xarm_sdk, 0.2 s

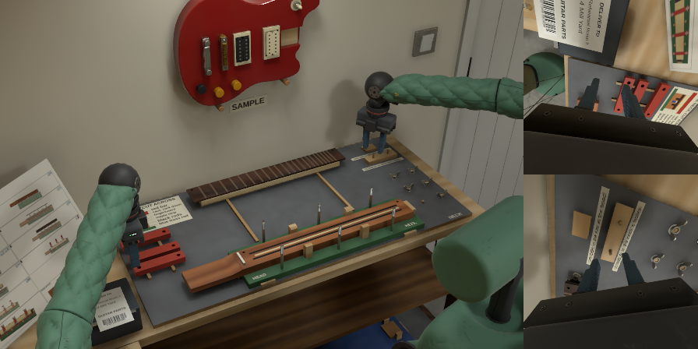R 897 -323 69, 0 0 -100, -86 -50 0, 40. L 677 507 133, 0 0 -100, 100 0 0, 40. Base. Camera -478 721 1150, 74 -35 -57, -44 -90 -1
right.set_servo_cartesian([897.5, -322.9, 69.2, -180.0, 0.1, -59.8])
right.set_gripper_position(311)
left.set_servo_cartesian([676.6, 507.4, 132.7, -179.9, 0.1, 89.8])
left.set_gripper_position(313)
base.move(0.0, 0.0, 0.0)

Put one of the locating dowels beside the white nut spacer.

right.set_servo_cartesian([897.9, -324.9, 69.3, -180.1, -0.1, -60.5])
left.set_servo_cartesian([676.8, 507.1, 132.8, -179.9, 0.0, 89.8])
base.move(-0.1, 0.0, 0.0)
